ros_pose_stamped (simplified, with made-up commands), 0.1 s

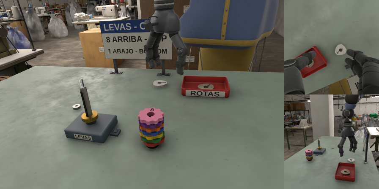R 577 -26 92, 0 1 -100, -26 -96 -1, 94, tips 0 -61 177, 15 55 178, -15 55 178. Camera 1140 293 315, -70 -54 -46, -58 81 -8
pose: {position: {x: 0.5769, y: -0.0256, z: 0.0920}, orientation: {x: -0.991, y: 0.133, z: 0.002, w: 0.003}}
gripper: {position: 0.0936}
thumb: {thumb_x: 0.0000, thumb_y: -0.0610, thumb_z: 0.1766}
index: {index_x: 0.0152, index_y: 0.0552, index_z: 0.1782}
middle: {middle_x: -0.0152, middle_y: 0.0550, middle_z: 0.1782}

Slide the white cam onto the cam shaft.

pose: {position: {x: 0.5798, y: -0.0483, z: 0.0791}, orientation: {x: -0.978, y: 0.206, z: 0.001, w: -0.001}}
gripper: {position: 0.0895}
thumb: {thumb_x: 0.0000, thumb_y: -0.0575, thumb_z: 0.1767}
index: {index_x: 0.0152, index_y: 0.0553, index_z: 0.1782}
middle: {middle_x: -0.0152, middle_y: 0.0550, middle_z: 0.1781}
